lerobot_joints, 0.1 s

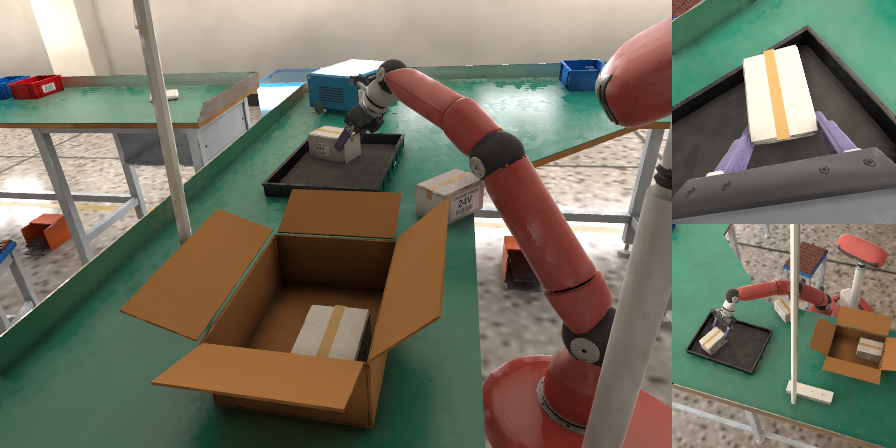R joints -13 33 -23 47 29 67 -27, 755 77 57, 57 23 -79, 37 -93 0, 79. Torso joints 187. Camera -290 742 475, 76 -44 -47, -53 -84 -7
{"j1.pos": -13.0, "j2.pos": 33.4, "j3.pos": -22.8, "j4.pos": 47.1, "j5.pos": 29.2, "j6.pos": 66.8, "j7.pos": -27.0, "grip.pos": 72, "t1.pos": 187.1}

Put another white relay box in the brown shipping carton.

{"j1.pos": -14.3, "j2.pos": 31.3, "j3.pos": -23.3, "j4.pos": 50.6, "j5.pos": 28.3, "j6.pos": 65.3, "j7.pos": -26.5, "grip.pos": 57, "t1.pos": 187.0}
